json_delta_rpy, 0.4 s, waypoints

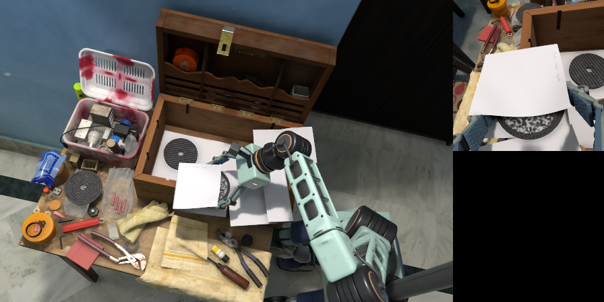R 450 -132 174, 61 4 -79, 5 -100 -1, 109. Camera 538 290 1240, -11 -44 -89, -99 2 11

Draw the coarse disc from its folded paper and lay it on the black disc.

{"arm": {"position": {"x": -11.2, "y": -3.5, "z": -0.4}, "rotation": {"roll": 0.0, "pitch": 0.1, "yaw": 0.0}, "grip": 0.72}}
